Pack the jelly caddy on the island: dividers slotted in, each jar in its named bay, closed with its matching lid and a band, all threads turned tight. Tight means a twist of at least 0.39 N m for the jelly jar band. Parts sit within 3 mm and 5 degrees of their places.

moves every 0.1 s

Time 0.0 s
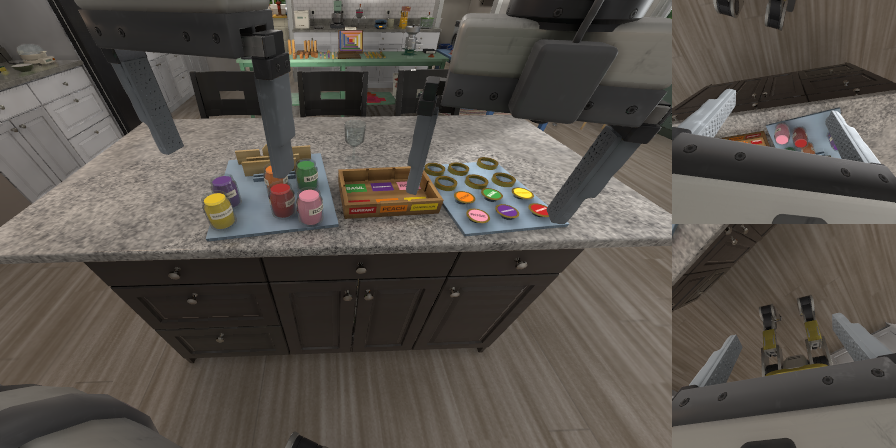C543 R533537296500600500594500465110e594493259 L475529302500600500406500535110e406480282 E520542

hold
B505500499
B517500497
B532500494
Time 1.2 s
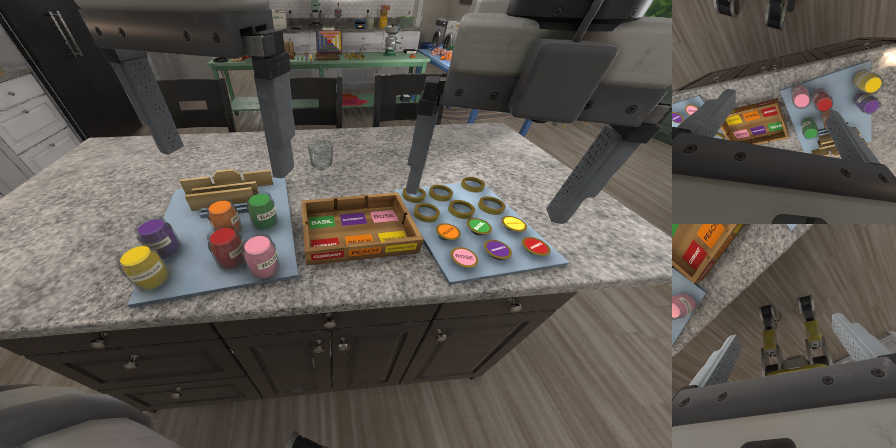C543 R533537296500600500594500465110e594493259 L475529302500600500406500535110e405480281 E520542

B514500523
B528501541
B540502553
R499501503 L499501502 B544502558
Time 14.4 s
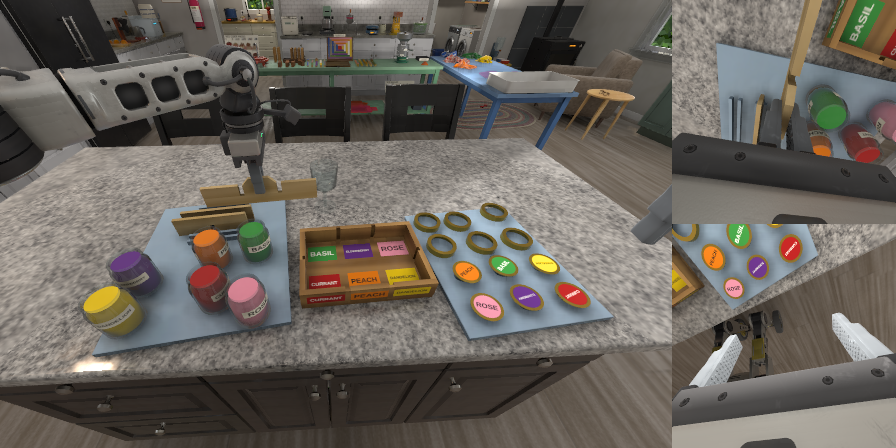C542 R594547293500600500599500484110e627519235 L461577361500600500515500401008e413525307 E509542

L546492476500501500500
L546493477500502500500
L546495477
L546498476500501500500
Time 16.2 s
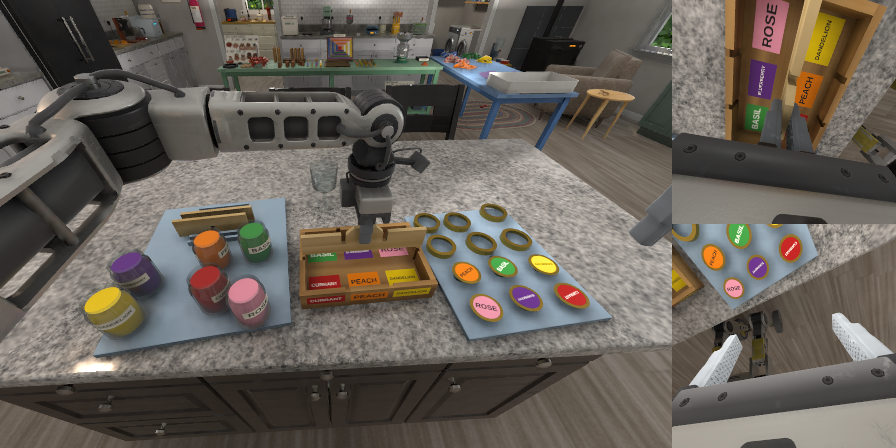C542 R594548293500600500599500484110e627519235 L513586334500600500509500400008e443527314 E509542

L500508499500500498500
L500506500
hold
L499501500
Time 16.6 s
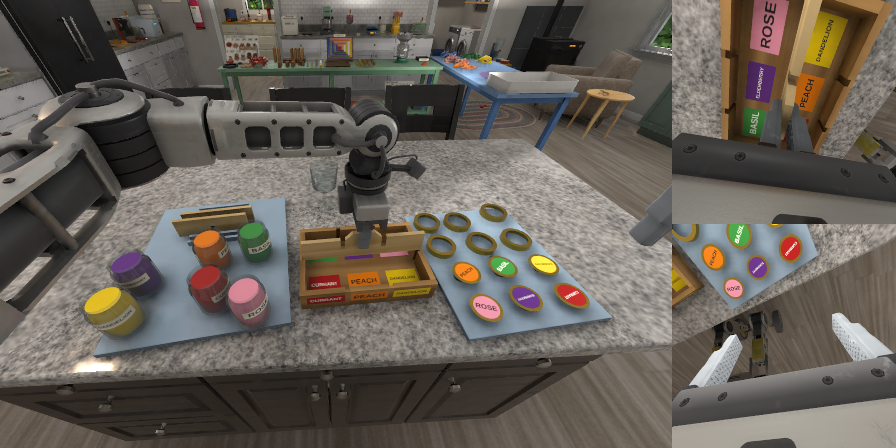C542 R594548293500600500599500484110e627519235 L513589334502600500509500400008e442529314 E509542

hold
L499501500
L499502500
L500503500500500501500
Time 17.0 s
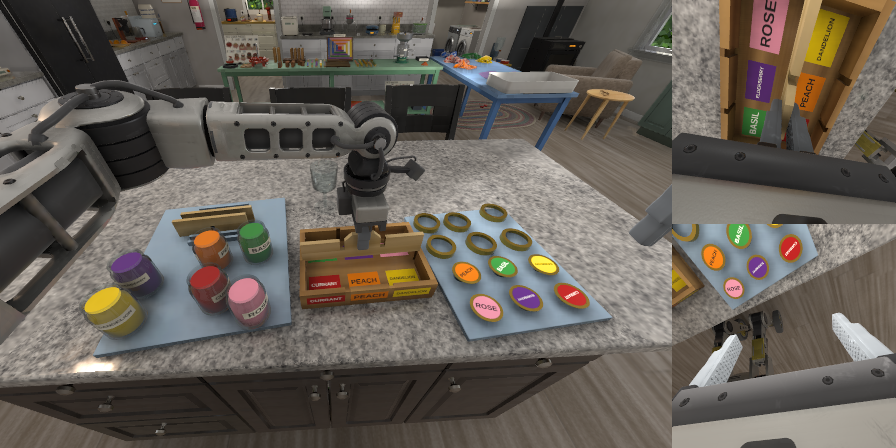C542 R594548293500600500599500484110e627519235 L512590333502600500509500400008e442529314 E509542

L500503500500500502500
L501502500
L501501500
hold
hold
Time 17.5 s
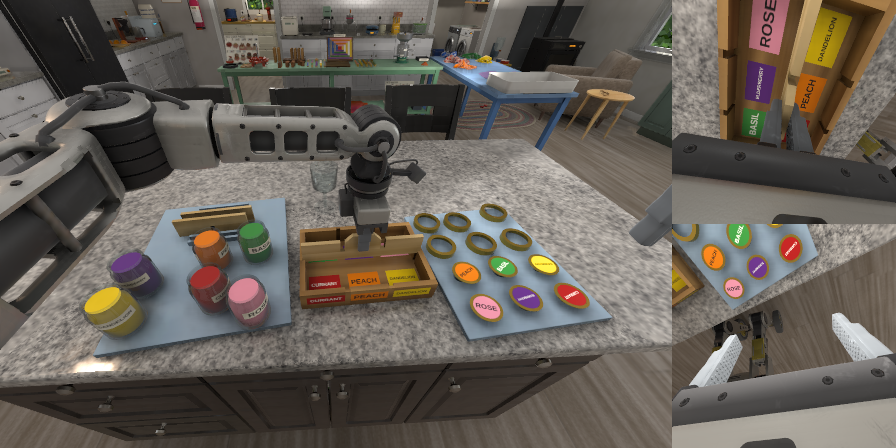C542 R594548293500600500599500484110e627519235 L513591334500600500509500400008e443529314 E509542

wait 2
L500505500
L500511500
L500514500
L500515500
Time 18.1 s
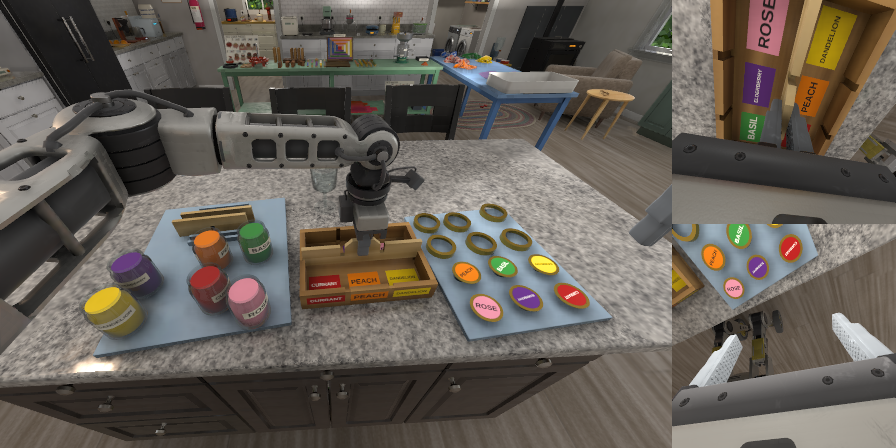C542 R594548293500600500599500484110e627519235 L513595334500600500509500400008e444531314 E509542

L500512499
L500508499
L500503500
L500502500500500500513
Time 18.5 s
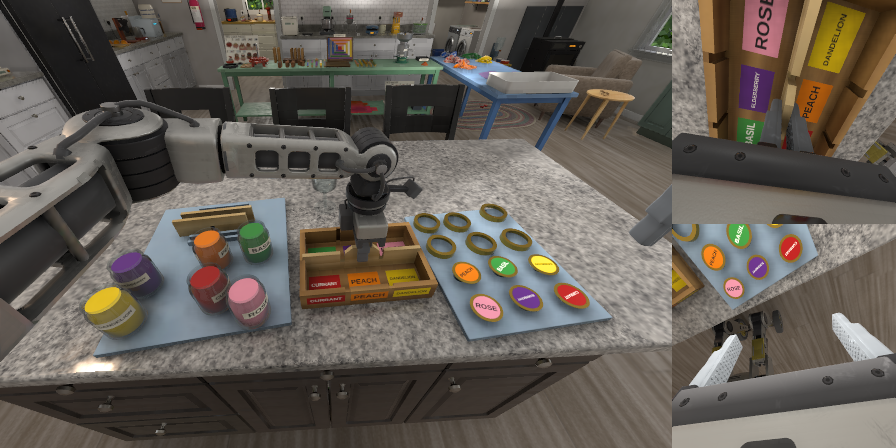C542 R594548293500600500599500484110e627519235 L513598333500600500510500400008e444533314 E509542

hold
L500501500
hold
hold
hold
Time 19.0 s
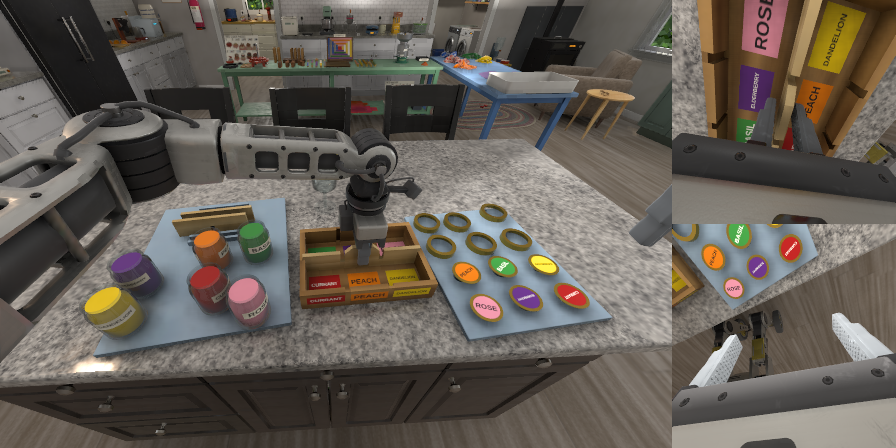C542 R594548293500600500599500484110e627519235 L513599333500600500510500400021e444533314 E509542

L500492500
L499483501
L495475503
L488473505500500501496
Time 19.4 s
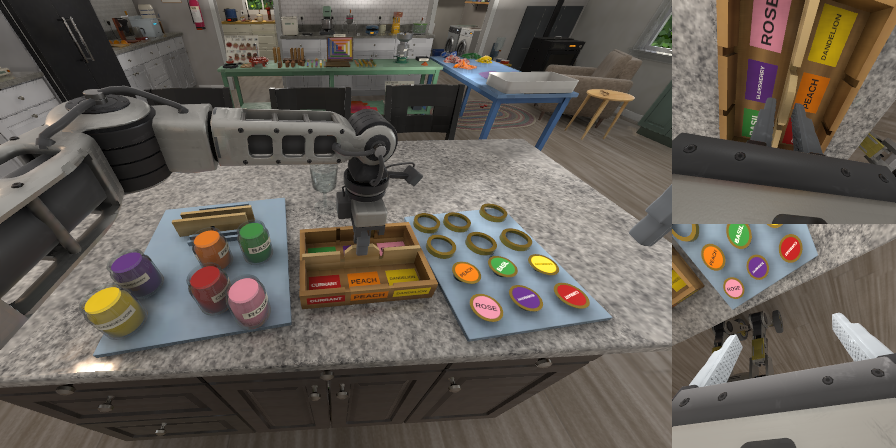C542 R594548293500600500599500484110e627519235 L511590334500600500510500400021e443530314 E509542

L475479512500499500500
L463490519500498500500
L455496522
L453498523500499500500
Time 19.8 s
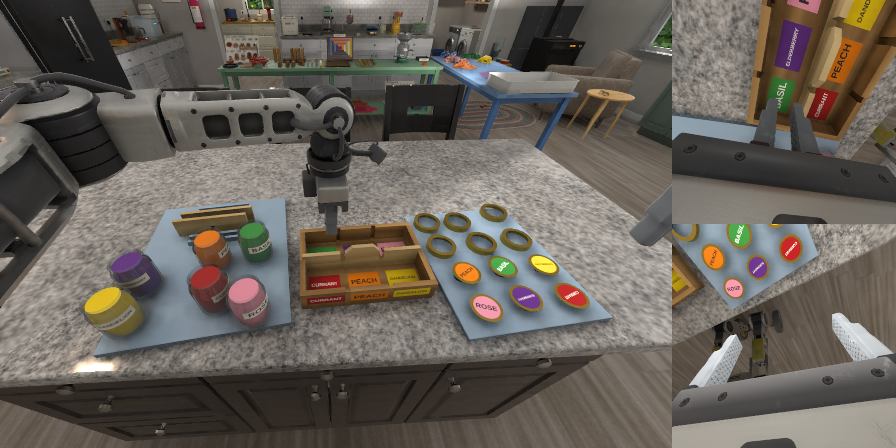C542 R594548293500600500599500484110e627519235 L498586341500600500511500401017e431528313 E509542

L452498524500498500500
L452498524
L452498524500499500500
L452499524500498500500
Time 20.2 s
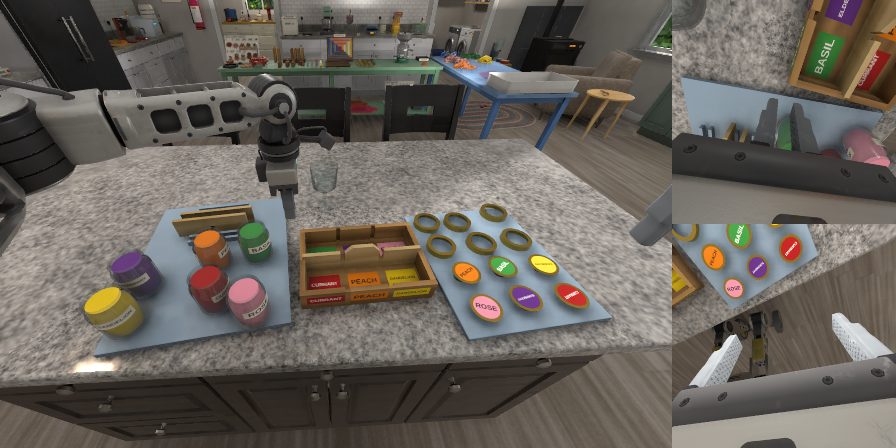C542 R594548293500600500599500484110e627519235 L474585353501600500514500401017e418528309 E509542

L452500524
L452500524500498501500e485498493
L453500523
L456500522500499500500
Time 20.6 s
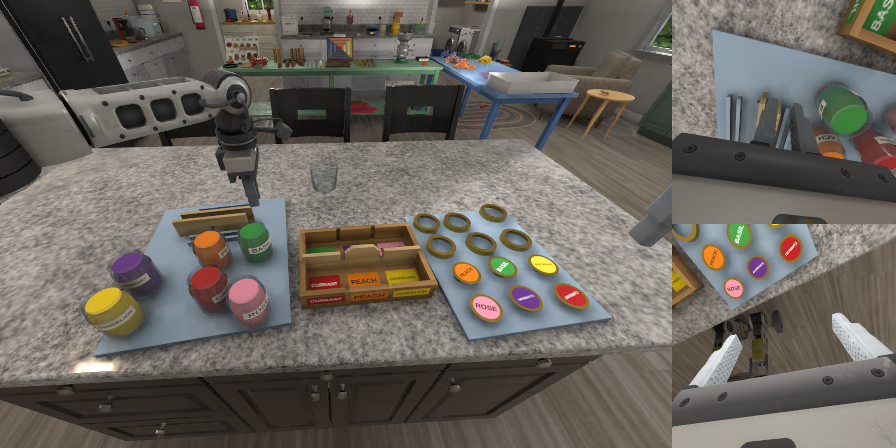C542 R594548293500600500599500484110e627519235 L454585363500600500516500401017e411528306 E509542

L467501516500499500500
L479500510
L491500505
L497500502
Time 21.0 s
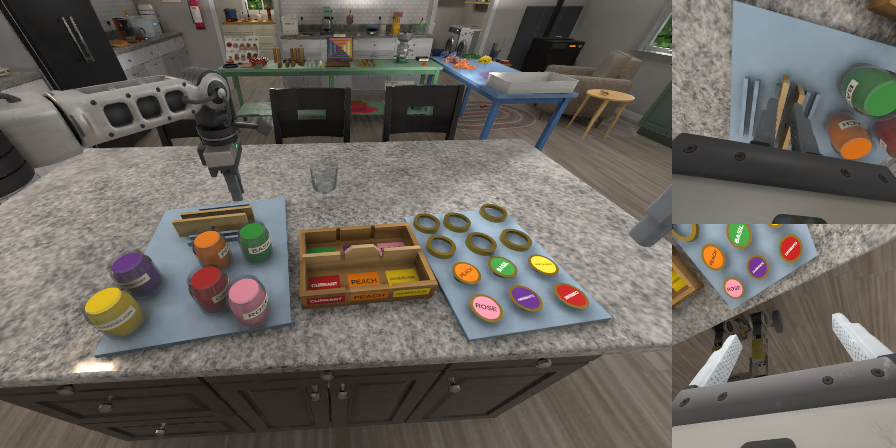C542 R594548293500600500599500484110e627519235 L446585367501600500517500401017e409529305 E509542

hold
hold
L501507500
L501516500
L500524500
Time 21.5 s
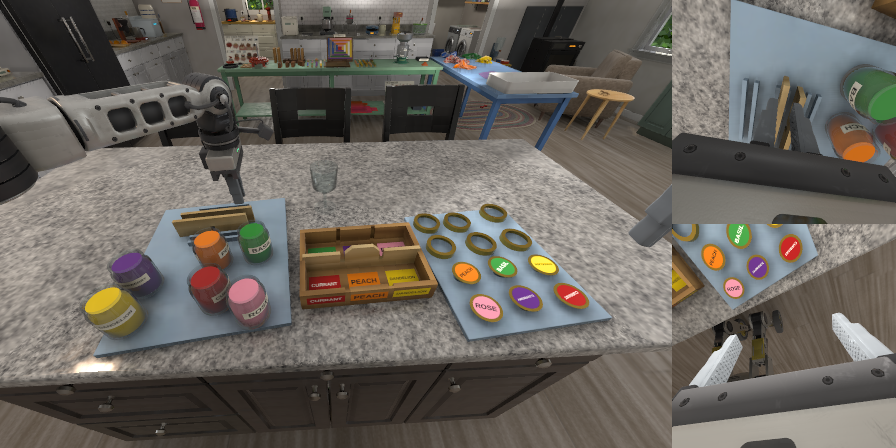C542 R594548293500600500599500484110e627519235 L446589367500600500517500401017e409530305 E509542

L500527501
L500525500
L500519500
L500510500501499500500
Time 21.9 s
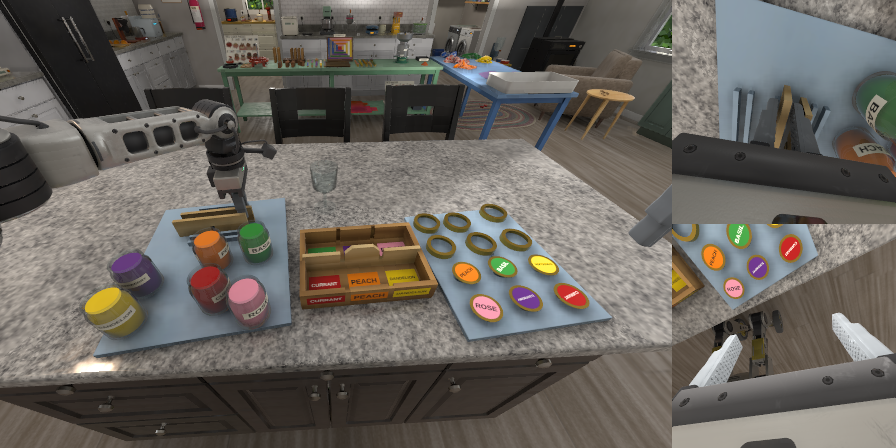C542 R594548293500600500599500484110e627519235 L446598367500600500517500401017e410535305 E509542

hold
L500500500500500500500
hold
L500500500500500500483
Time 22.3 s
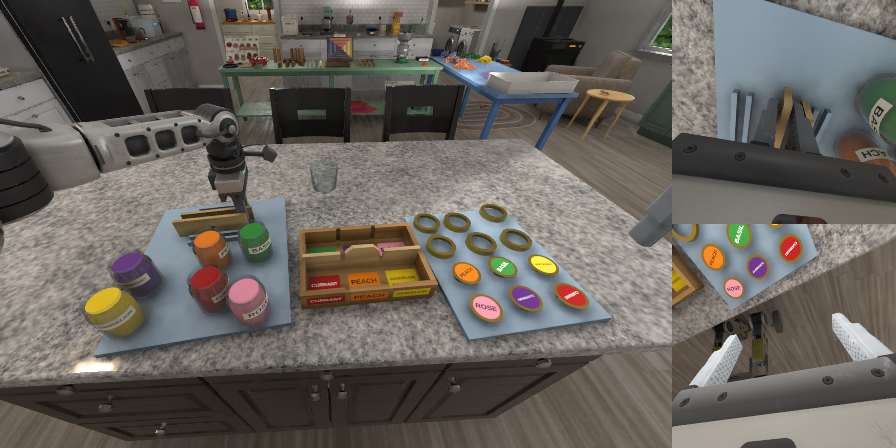C542 R594548293500600500599500484110e627519235 L446600367500600500518500402017e410535305 E509542

L500500500
hold
hold
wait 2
L500492500
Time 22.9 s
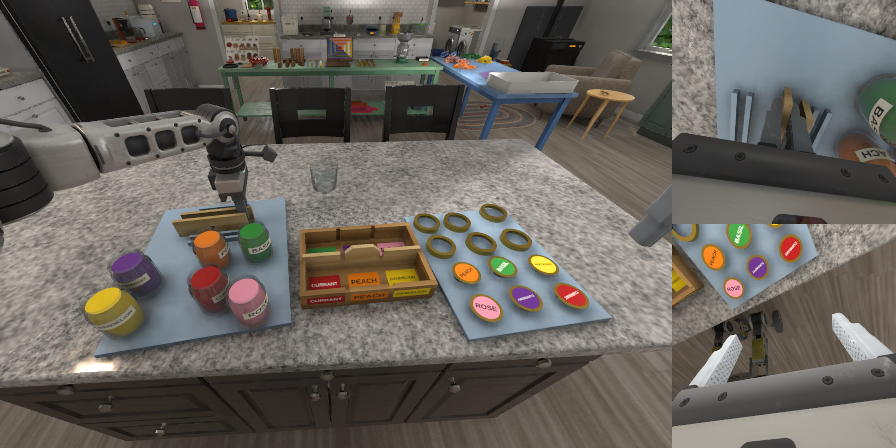C542 R594548293500600500599500484110e627519235 L446600367500600500518500402008e410535305 E509542

L501482500
L503469499500498500500
L507462498500496500500
L517466496500490500500
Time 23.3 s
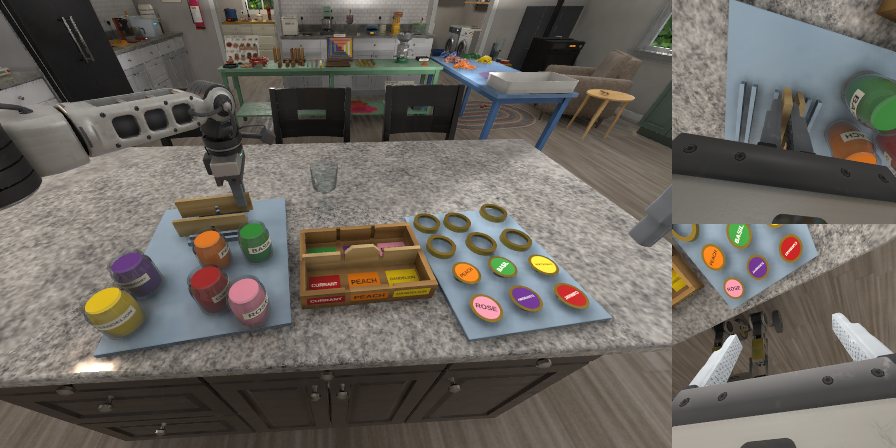C542 R594548293500600500599500484110e627519235 L447588367500600501521501402008e409530305 E509542

L526475494499485500500
L530483493499482501500
L531487493500481500500e514490506
L532489492500481500500
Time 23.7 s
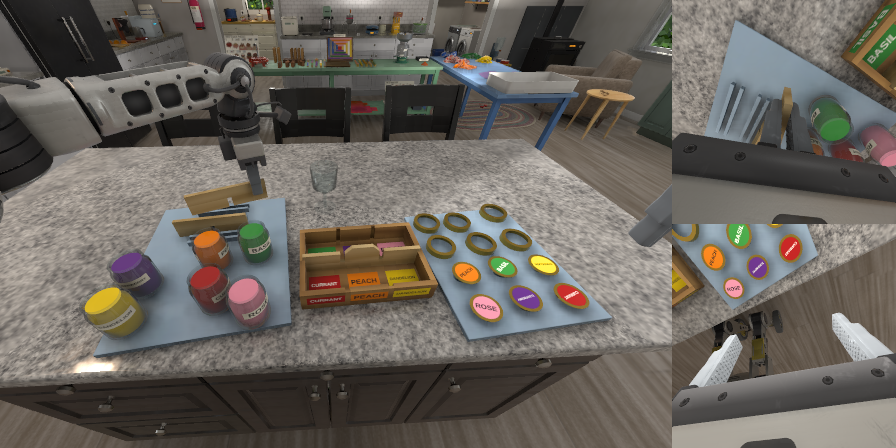C542 R594548293500600500599500484110e627519235 L459579364500600500545500410008e415526307 E509542

L532492492500482500500
L533496492500482500500
L533498492500481500500
L534499492500481500500
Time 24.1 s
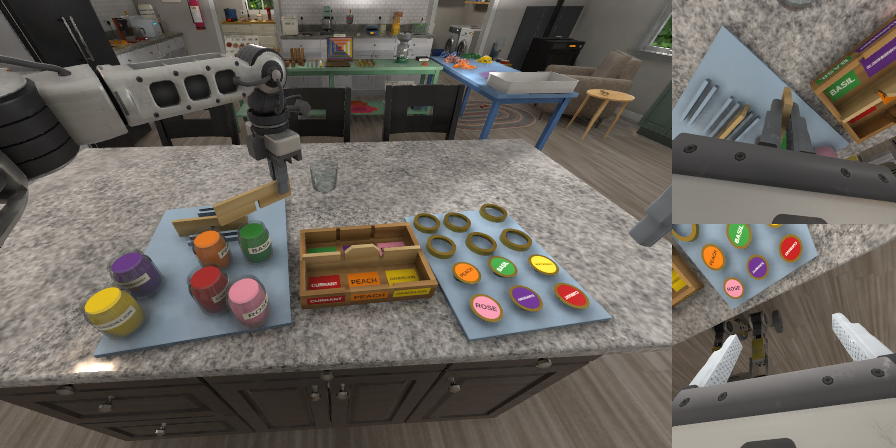C542 R594548293500600500599500484110e627519235 L472577361500600500565500424008e422524310 E509542

L534500493500481500500
L533502493500481500500
L533503492500482500500
L533504492500482499500
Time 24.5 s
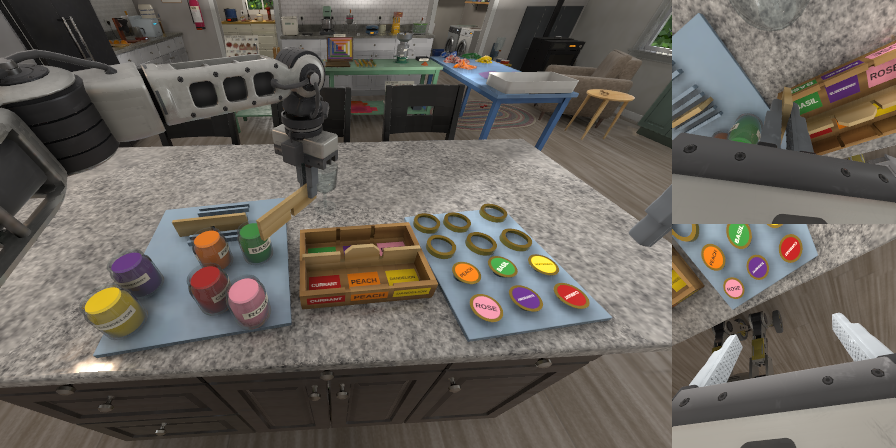C542 R594548293500600500599500484110e627519235 L488578357500600500585500448008e432524312 E509542

L533504492500481499500
L533504492500481500500
L534504492500481500500
L533505492500481500500
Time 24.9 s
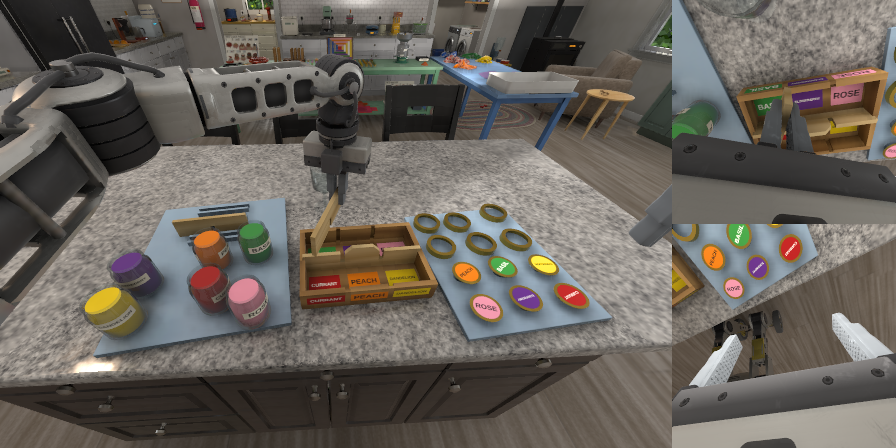C542 R594548293500600500599500484110e627519235 L503580354500600500597500474008e443524314 E509542

L533505492500482500500
L533505492500482500500
L532506492500482500500
L524509494500486500500
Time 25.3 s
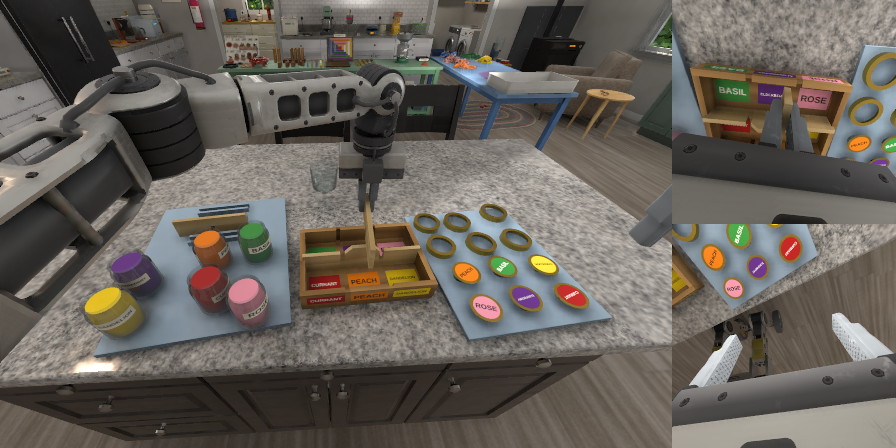C542 R594548293500600500599500484110e627519235 L515582350500600500600500498008e455526313 E509542

L515510497500491500500
L507507499
hold
hold
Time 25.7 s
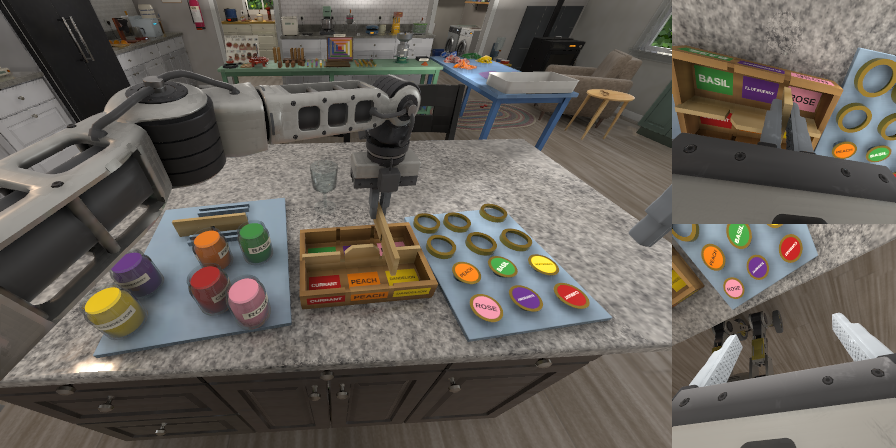C542 R594548293500600500599500484110e627519235 L521585349500600500600500509008e459527313 E509542

hold
L500504500501500500500
L500509500502500500500
L500512500502500500500
L500511499
